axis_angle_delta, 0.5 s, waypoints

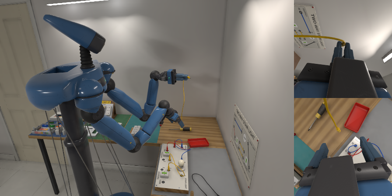R 566 151 214, 46 34 -82, 59 -80 0, 89. L 620 143 559, 88 -48 1, -7 -10 99, 10. Base. Camera 332 -1032 888, 2 93 -36, 100 -4 -6

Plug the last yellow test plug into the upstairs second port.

right position: 2.2 3.2 -2.3; rotation: -0.27 0.72 -0.64 0.8; gripper: 4.5
left position: 0.0 0.0 0.0; gripper: 0.0
base: 0.0 0.0 0.0
